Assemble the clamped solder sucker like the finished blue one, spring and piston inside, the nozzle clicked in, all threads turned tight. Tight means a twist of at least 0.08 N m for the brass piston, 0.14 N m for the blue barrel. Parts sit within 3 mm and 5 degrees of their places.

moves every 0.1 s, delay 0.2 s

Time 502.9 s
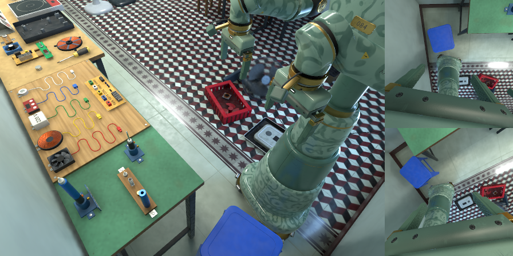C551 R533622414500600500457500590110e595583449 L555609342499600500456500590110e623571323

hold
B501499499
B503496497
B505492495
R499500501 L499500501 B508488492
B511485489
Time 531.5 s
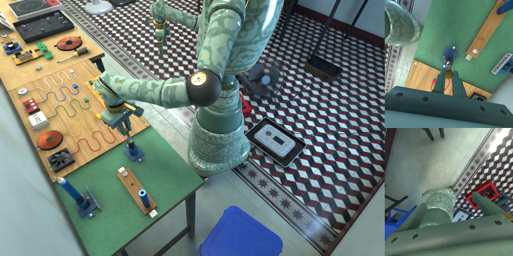C551 R456692554500600500508500600110e527654551 L438670383499600500441499420016e506601364

hold
L500502500500478500510
L500503500500455500509
L500503500500445500500
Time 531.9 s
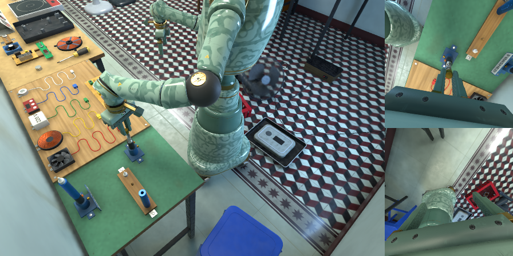C551 R456692553500600500508500600110e527654551 L438670383499600500443499418016e506601363

L500500500500444500500
L501499500500443500500
L501499500500442500500
L500499500499442500500
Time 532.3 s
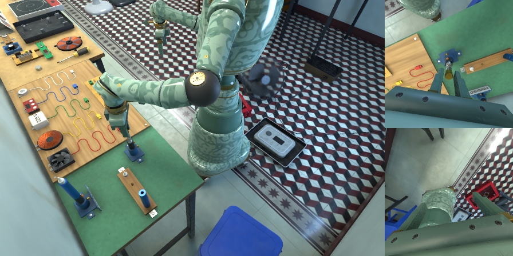C551 R456692553500600500508500600110e527654551 L438671383499600500519500402025e506601363

L500499500499444500500
L500499500500444500500
L500499500500443500500
L501499500500443500500
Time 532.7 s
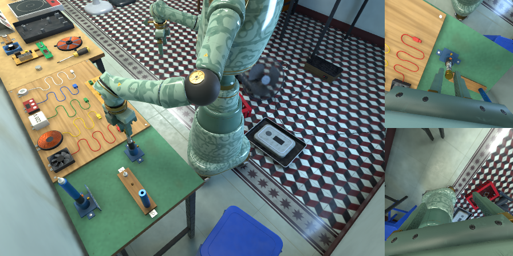C551 R456692553500600500508500600110e527654551 L438671383499600500586501448025e506600363

L501500500500442500500
L500500500500443500500
L500499500500442500500
L500499501500443500500
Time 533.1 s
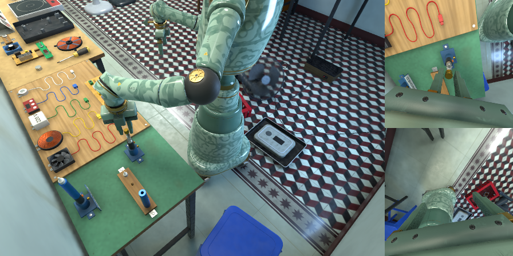C551 R456692553500600500508500600110e527654551 L438671383499600500595501530025e506598363

L500499501500444500500
L500499500500444500500
L501499500500443500500
L501499500500443500500
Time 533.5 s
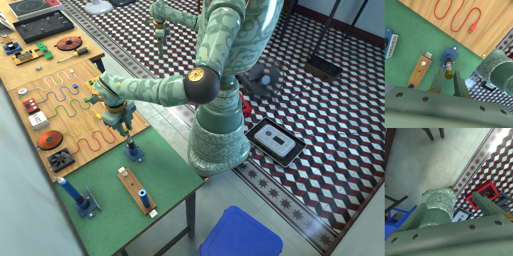C551 R456692553500600500508500600110e527654551 L438671383499600500542501591025e505598363

L500499500500443500500
L500500500500442500500
L500500500500443500500
L500499500500444500500
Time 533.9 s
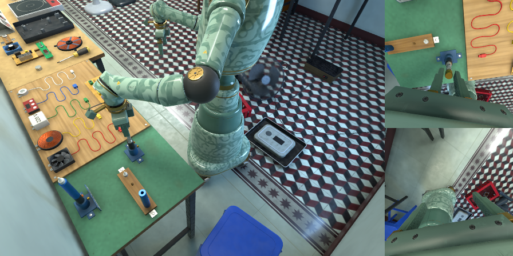C551 R456692553500600500508500600110e527654551 L438671383499600500460500592025e505597363

L500499500500443500500
L501499500500443500500
L501499500500447500500
L500499501500466500500
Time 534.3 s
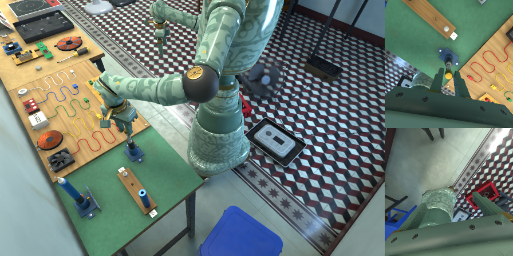C551 R456692553500600500508500600110e527654551 L438671383499600500405499532025e505596363

hold
hold
hold
L501500500500522500475
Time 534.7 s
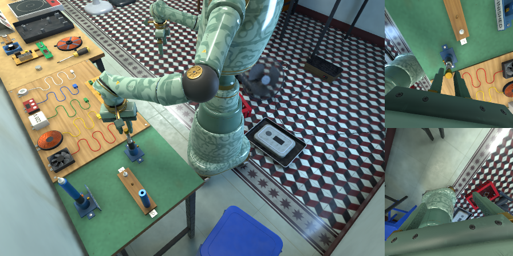C551 R456692553500600500508500600110e527654551 L438670383499600500400499492025e505596362

L501500500500544500500
L500500500500555500500
L500500500500556500500
L500500500501556500500
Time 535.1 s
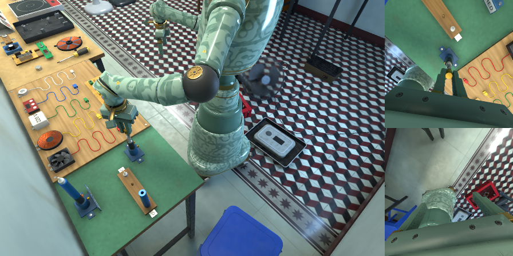C551 R456692553500600500508500600110e527654551 L438670383499600500406499533016e505596362

L500500500501557500500
L500500500500557500500
L500500500500557500500
L500500500500557500500
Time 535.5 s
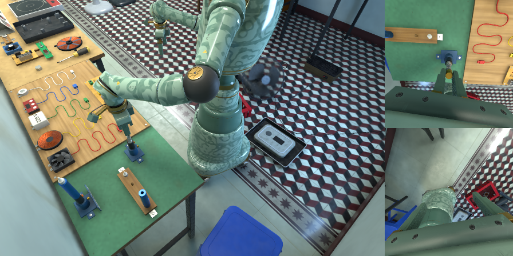C551 R456692553500600500508500600110e527654551 L438670383499600500461500592016e505597363

L500500500500557500500
L500500500500558500500
L500500500500557500500
L500500500501557500500
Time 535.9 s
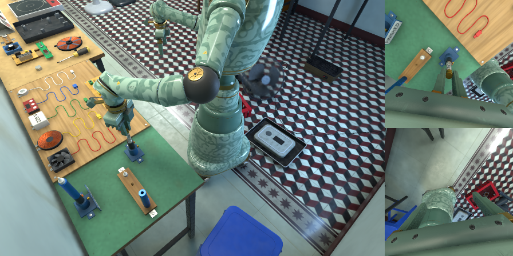C551 R456692553500600500508500600110e527654551 L438671383499600500542501591016e505597363

L500500500501557500500
L500500500500557500500
L500500500500558500500
L500500500500558500500
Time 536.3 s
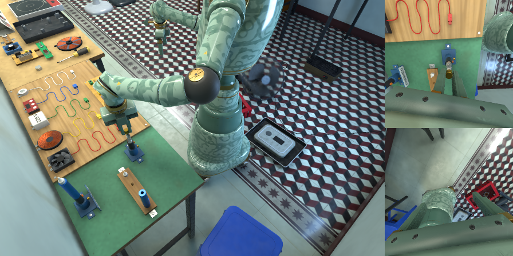C551 R456692553500600500508500600110e527654551 L438671383499600500595501530016e505598363

L500500500500557500500
L500500500500557500500
L500500500500556500500e502506501
L500500500500557500500
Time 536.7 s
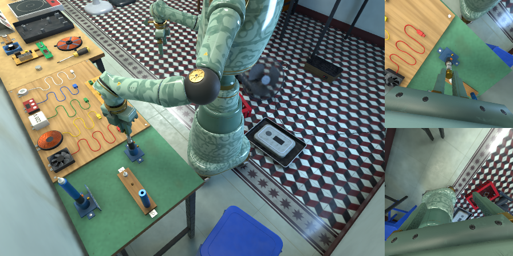C551 R456692553500600500508500600110e527654551 L438671383499600500586501449016e506599363

L500500500500557500500
L500500500500557500500
L500500500500557500500
L500500500500557500500
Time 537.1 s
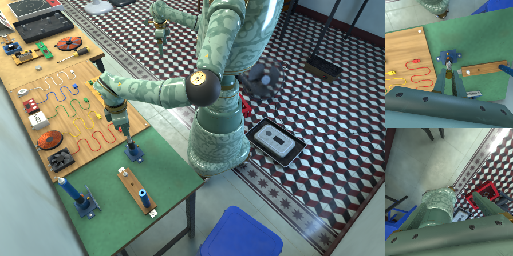C551 R456692553500600500508500600110e527654551 L438671383499600500519500402016e506600363

L500500500500553500500
L500500500500534500500
L500500500500513500500
hold
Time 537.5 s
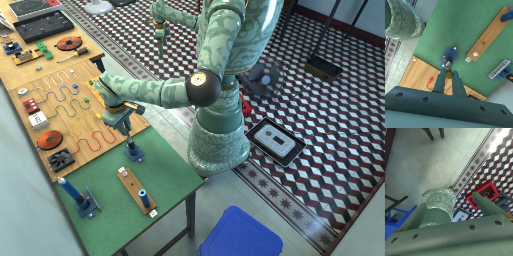C551 R456692553500600500508500600110e527654551 L438671383499600500445499417016e506601363

hold
L500500500500477500510
L500500500500455500509
L500500500500445500500
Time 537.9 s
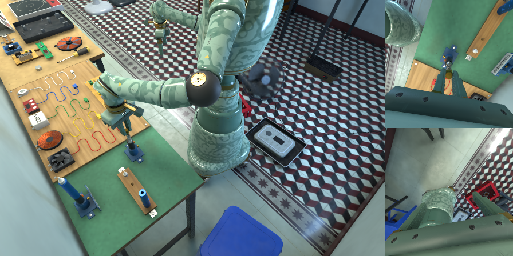C551 R456692553500600500508500600110e527654551 L438671383499600500443500418018e506601363

L501500500500444500500
L501499500499443500500
L500499500499443500500
L500499500500443500500
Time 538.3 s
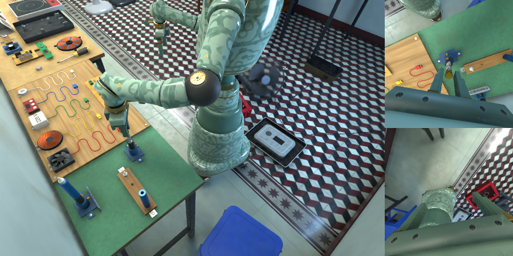C551 R456692553500600500508500600110e527654551 L438671383499600500520500402025e506600363

L500500500500443500500
L500500500500443500500
L500500500500443500500
L501499500500442500500
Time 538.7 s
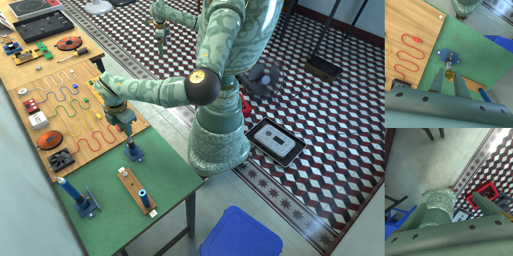C551 R456692553500600500508500600110e527654551 L438671383499600500586501448025e506599363

L501499500500443500500
L500499501500443500500
L500500501500442500500
L500500500500443500500
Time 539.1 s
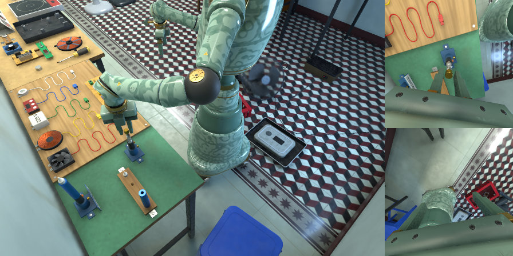C551 R456692553500600500508500600110e527654551 L438671383499600500596501529025e506598363

L500500500500443500500
L501499500500443499500
L501499500500443499500
L500499500500443500500
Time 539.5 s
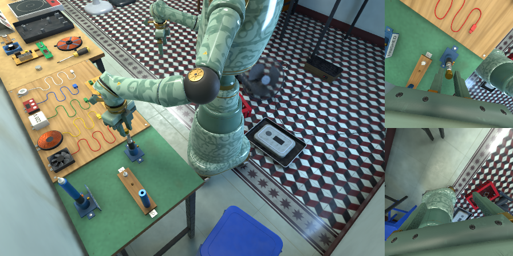C551 R456692553500600500508500600110e527654551 L438671383499600500542500591025e505598363

L500500500500444500500
L501500500500443500500
L500500500500443500500
L500499500499443500500
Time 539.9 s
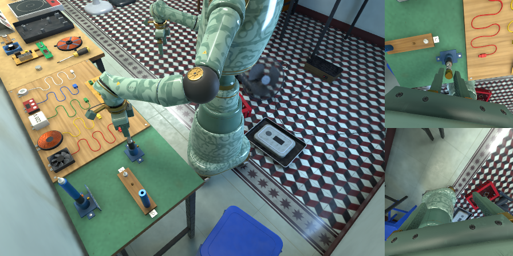C551 R456692553500600500508500600110e527654551 L438671383499600500460500592025e505597363

L500499501500444500500
L500499500500443500500
L500500500500446500500
L501500500500467500500
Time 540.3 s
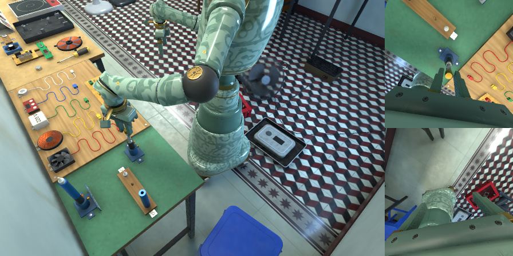C551 R456692553500600500508500600110e527654551 L438671383499600500405499532025e505597362

L501500500500487500500
hold
hold
L500499501500523500475
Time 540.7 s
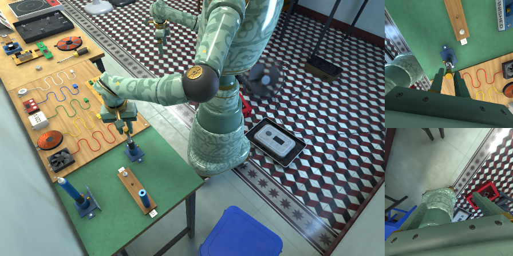C551 R456692553500600500508500600110e527654551 L438671383500600500400500491025e505596362

L500499501500545500500
L500500500500555500500
L500500500500556500500
L500500500500557500500
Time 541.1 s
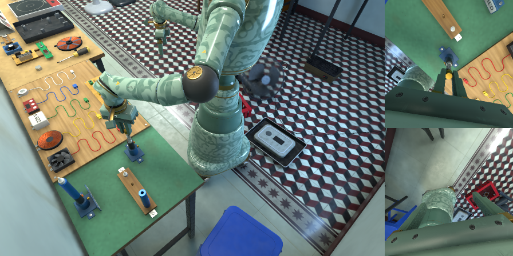C551 R456692553500600500508500600110e527654551 L438671383500600500405500532016e505596362

L500500500501557500500
L500500500501557500500
L500500500500557500500
L500500500500557500500
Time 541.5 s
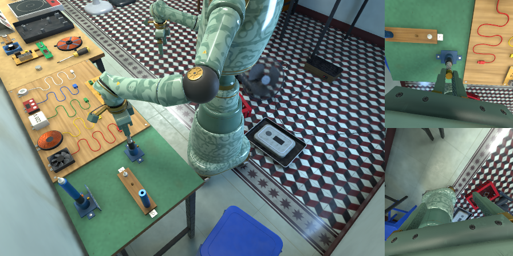C551 R456692553500600500508500600110e527654551 L438671383499600500460500592015e505597363

L500500500500558500500
L500500500500557500500
L500500500501558500500
L500500500501556500500
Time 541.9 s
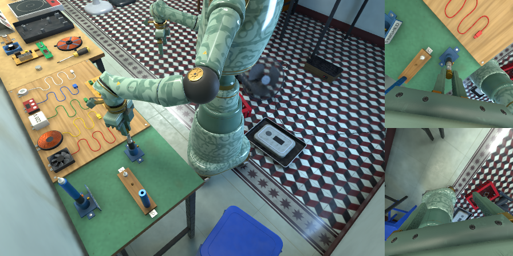C551 R456692553500600500508500600110e527654551 L438671383499600500542501591015e505598363

L500500500500556500500
L500500500500558500500
L500500500500557500500
L500500500500557500500
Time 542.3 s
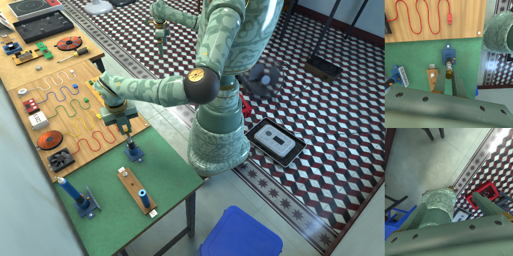C551 R456692553500600500508500600110e527654551 L438671383499600500595501530015e505598363

L500500500500557500500
L500500500500557500500e502505501
L500500500500556500500
L500500500500557500500
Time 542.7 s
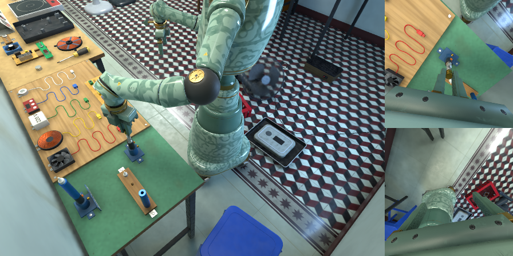C551 R456692553500600500508500600110e527654551 L438671383499600500586501449015e505599363

L500500500500557500500
L500500500500557500500
L500500500500557500500
L500500500500557500500
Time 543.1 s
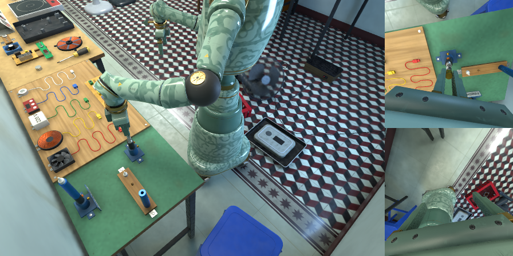C551 R456692553500600500508500600110e527654551 L438671383499600500520500402015e506600363

L500500500500554500500
L500500500500534500500
L500500500500513499500
hold
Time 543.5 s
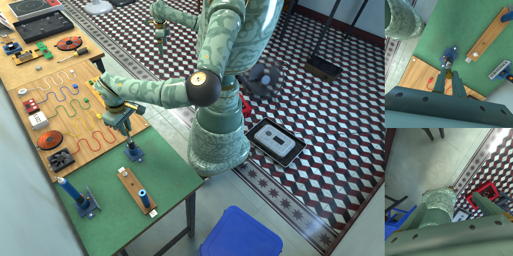C551 R456692553500600500508500600110e527654551 L438671383499600500445499416015e506601363

L500500500500500500500
hold
hold
L500500500500478500510
L500500500500456500500
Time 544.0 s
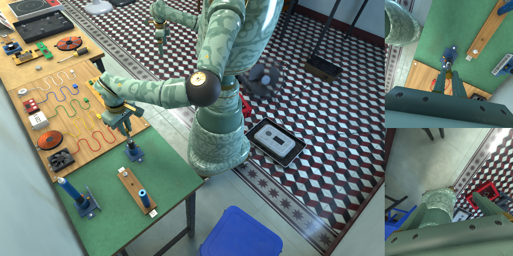C551 R456692553500600500508500600110e527654551 L438671383499600500441499419015e506601363

L500500500500445500500
L500499500500444500500
L500499500500443500500
L500500500499442500500
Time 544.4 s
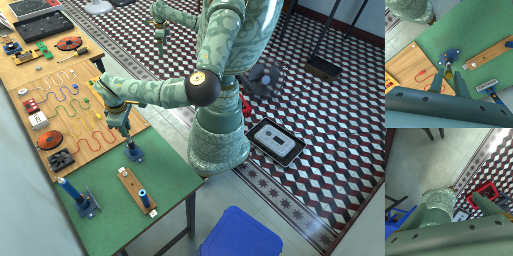C551 R456692553500600500508500600110e527654551 L438671383499600500499500400025e506600363

L500500500499442500500
L500499501500442500500
L501499500500444500500
L501499500500444500500
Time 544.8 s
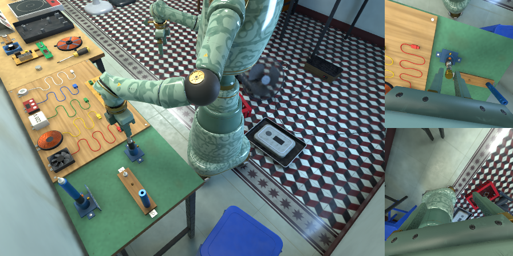C551 R456692553500600500508500600110e527654551 L438671383499600500574501433025e506600363

L500499500499442500500
L500500501500442500500
L500500501500444500500
L500499500500443500500
